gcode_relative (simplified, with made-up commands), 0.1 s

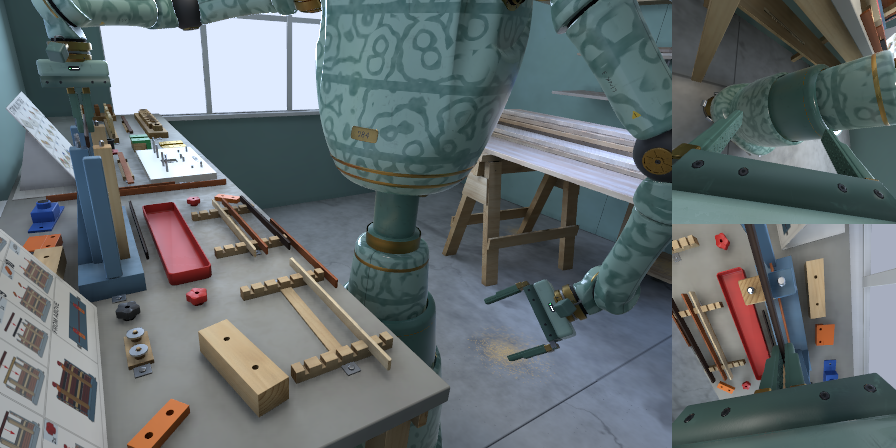R 446 -456 1094, 1 4 -100, 94 -35 0, 5. L -7 276 739, 30 -72 -62, -45 -68 58, 110. Base. Camera 768 444 1258, -72 -58 -39, -64 77 4

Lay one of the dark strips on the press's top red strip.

T1 G91 G1 X-0.5 Y-0.7 Z-3.5 A-0.9 B0.3 C0.0 S0.1
